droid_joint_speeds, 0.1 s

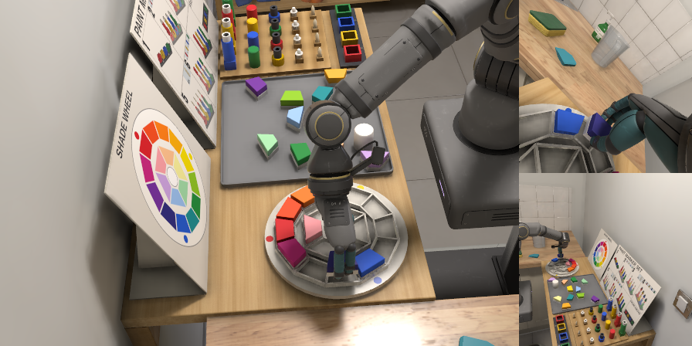R joints -52 24 -22 96 53 52 -88, 395 341 62, 0 0 -100, -1 100 0, 26, tips 12 20 105, 18 58 106, 3 59 105. Torso joints 538. Base. Camera 468 880 865, 5 -67 -74, -100 2 -8

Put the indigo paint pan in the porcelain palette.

[0.04, 0.06, 0.05, 0.06, 0.08, -0.08, -0.12, 0.86, 0.000, 0.000, 0.000, 0.000, 0.000, 0.000, 0.000, 0.000, 0.000, 0.000, 0.000, 0.000, 0.00]
